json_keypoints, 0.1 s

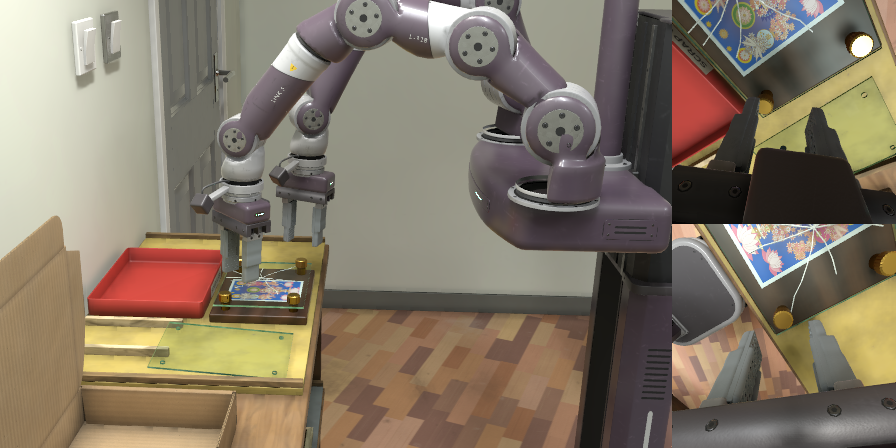R 445 -83 101, 5 1 -100, 95 -31 4, 45. L 535 88 102, 4 0 -100, -69 72 -3, 45. Base. Camera 338 1366 613, 3 -95 -32, -100 -4 1
{"right": {"points": [438.9, -84.5, 220.9, 413.7, -73.2, 99.7, 475.4, -93.4, 102.4]}, "left": {"points": [530.4, 88.6, 221.7, 512.3, 111.6, 100.9, 557.4, 64.8, 102.7]}, "base": [0.0, 0.0, 0.000]}

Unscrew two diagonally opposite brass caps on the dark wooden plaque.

{"right": {"points": [446.3, -81.5, 212.1, 424.6, -59.5, 91.7, 473.1, -102.7, 92.6]}, "left": {"points": [553.2, 85.6, 211.8, 543.9, 116.3, 91.6, 566.6, 55.4, 91.9]}}
